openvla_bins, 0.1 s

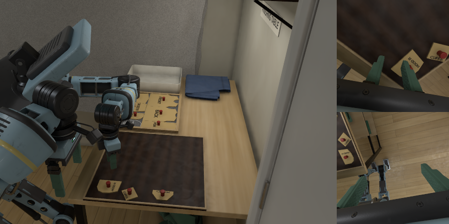R -243 153 741, -3 86 50, -7 50 -86, 110. L -211 186 1123, -3 86 51, 43 47 -77, 35. Base. Camera 809, 3 -86 -50

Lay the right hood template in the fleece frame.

128 128 128 128 128 128 255 127 139 119 128 128 128 82 128 128 128
